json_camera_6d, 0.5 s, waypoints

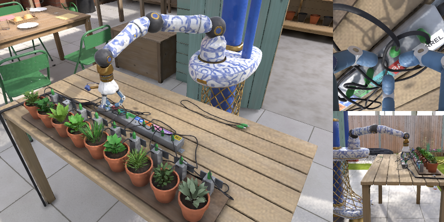R -264 -19 1188, 0 82 58, 33 -54 77, 32, tips 0 -24 132, 21 12 133, -21 12 132. Base. Camera 736, -1 -81 -58
{"arm": {"position": [-0.264, -0.019, 1.188], "rotation": [-0.943, -0.188, 0.274, 0.333, -0.544, 0.770], "gripper": 0.032, "thumb": [0.000, -0.024, 0.132], "index": [0.021, 0.012, 0.133], "middle": [-0.021, 0.012, 0.132]}, "base": [0.000, 0.000, 0.000]}

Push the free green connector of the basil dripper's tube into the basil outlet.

{"arm": {"position": [-0.260, -0.028, 1.200], "rotation": [-0.943, -0.189, 0.274, 0.333, -0.544, 0.770], "gripper": 0.033, "thumb": [0.000, -0.025, 0.132], "index": [0.021, 0.012, 0.133], "middle": [-0.021, 0.012, 0.133]}, "base": [0.000, 0.000, 0.000]}
